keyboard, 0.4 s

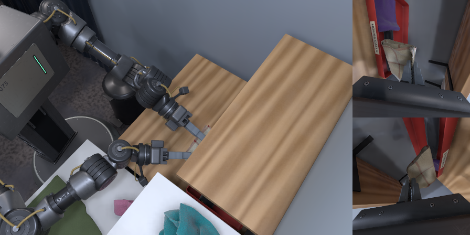R 10 856 318, 97 24 7, -25 88 40, 4. L 55 841 376, 74 45 -51, 25 -88 -41, 4. Base. Camera 1842, -2 88 47, 100 3 0

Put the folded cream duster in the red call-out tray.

R> d37 s24 k7 e1 j1 x1 L> d37 f9 s24 k7 e1 j1 x1
